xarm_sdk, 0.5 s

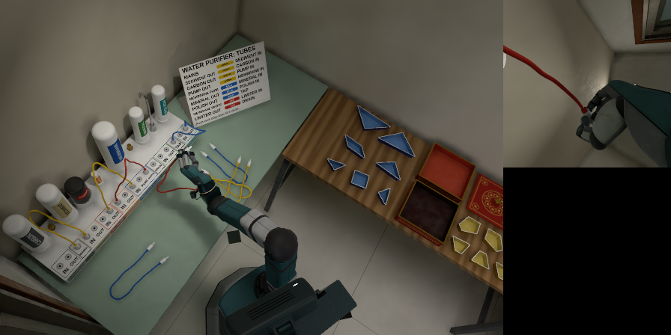R 592 62 396, 93 -31 21, 1 58 81, 0, tips 18 35 105, 19 58 107, 6 34 82. Base. Camera -12 351 1580, 32 -33 -89, -56 -82 11
arm.set_servo_cartesian([592.1, 61.5, 396.0, 75.6, 32.9, 63.8])
arm.set_gripper_position(0)
arm.move_thumb(17.7, 34.6, 105.4)
arm.move_index(18.6, 58.1, 107.1)
arm.move_middle(5.9, 34.0, 82.0)
base.move(0.0, 0.0, 0.0)

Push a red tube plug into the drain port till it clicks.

arm.set_servo_cartesian([637.4, 79.5, 335.2, 92.2, 10.1, 90.1])
arm.move_thumb(19.6, 48.9, 97.8)
arm.move_index(21.4, 44.8, 99.5)
arm.move_middle(5.8, 34.1, 82.2)
base.move(-0.1, 0.0, 0.0)
